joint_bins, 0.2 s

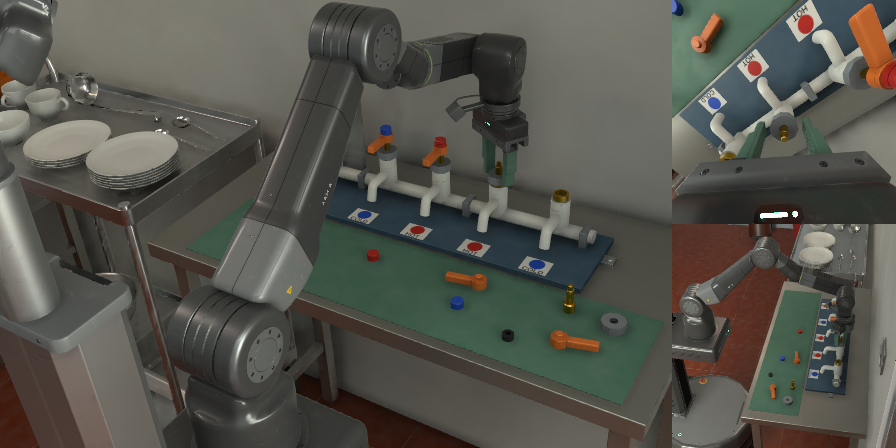R joints 0 58 47 0 75 -148, 733 -61 115, 0 0 -100, 53 85 0, 52. Torso joints 452. Base. Camera -482 -611 894, 66 51 -55, 56 -82 -9

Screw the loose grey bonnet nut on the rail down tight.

128 128 128 128 128 108 76 128 128 128 128
